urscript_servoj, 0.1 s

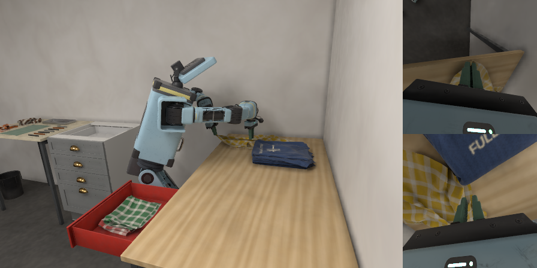R joints 106 -2 -89 54 83 -87 -76, 584 24 909, 1 0 -100, -74 -67 -1, 12. L joints 115 51 -110 139 60 -87 48, 376 231 900, 28 17 -94, 64 69 32, 2. Torso joints 440. Base. Camera -40 -1550 1448, 16 94 -29, 98 -18 -5
servoj([1.8480, -0.0305, -1.5494, 0.9365, 1.4491, -1.5107, -1.3350]) # right
rq_move(227) # right
servoj([2.0044, 0.8867, -1.9251, 2.4271, 1.0469, -1.5246, 0.8397]) # left
rq_move(250) # left
set_torso([0.440])
set_base([0.000, 0.000, 0.0000])

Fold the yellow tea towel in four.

servoj([1.8294, -0.0336, -1.5546, 0.9275, 1.4371, -1.4942, -1.3383]) # right
servoj([2.0042, 0.8861, -1.9256, 2.4272, 1.0462, -1.5254, 0.8403]) # left
rq_move(255) # left
set_base([0.000, 0.000, -0.0002])
